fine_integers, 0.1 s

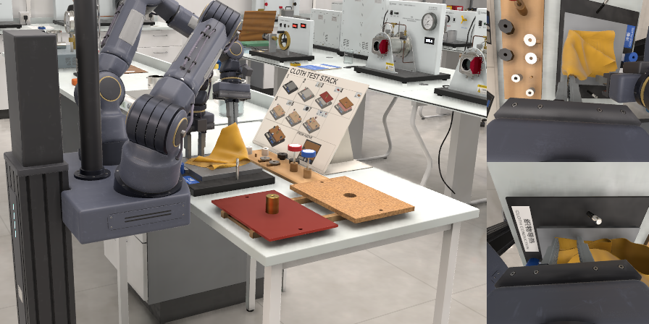R 344 190 53, 0 0 -100, 100 8 0, 34. L 476 195 134, -13 -34 -93, -99 0 14, 2. Base. Camera -486 -1532 593, 48 83 -28, 87 -50 2
34441,19010,5289,21238,23111,-31,3400,47562,19455,13430,19934,-19531,2123,237,0,0,0

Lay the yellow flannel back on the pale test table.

34440,19025,4805,21255,23101,-11,3400,47559,19463,13432,19934,-19526,2122,161,6,3,-1
